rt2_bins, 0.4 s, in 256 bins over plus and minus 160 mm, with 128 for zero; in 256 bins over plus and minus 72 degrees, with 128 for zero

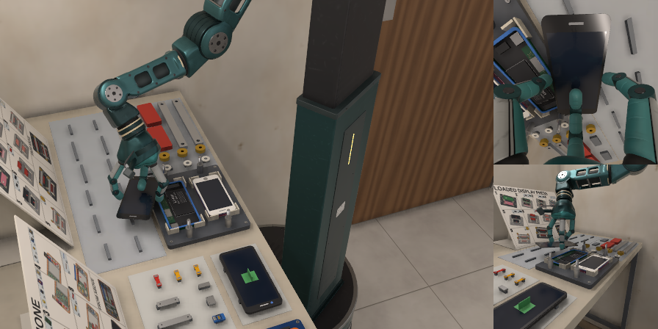R 153 427 53, 0 0 -100, 100 0 0, 61, tips 0 -50 152, 48 27 153, 9 -5 134. Base. Camera -661 1200 1030, 43 -64 -63, -82 -58 3

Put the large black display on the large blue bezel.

0 98 104 128 129 128 159 154 128 128 128 128 128 128 128 128 128 128 128 128
